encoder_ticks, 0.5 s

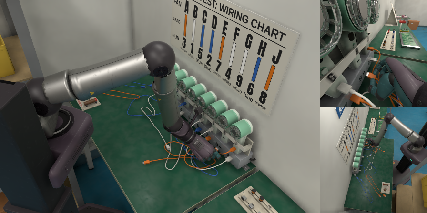R joints 69 73 14 95 44 -49 27, 307 -524 13, 43 -42 -80, -68 -73 2, 4, tips 18 33 107, 18 59 109, 7 45 62, -10 42 56, -22 42 51. Torso joints 780. Base. Camera -459 -472 901, 73 17 -66, 24 -97 1
2831,2874,2209,3134,2547,1487,2357,4,18,33,107,18,59,109,7,45,62,-10,42,56,-22,42,51,780,0,0,2048

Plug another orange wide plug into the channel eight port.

2822,2873,2212,3109,2593,1498,2331,0,20,51,97,22,41,97,7,45,62,-10,42,56,-22,42,51,780,0,0,2048
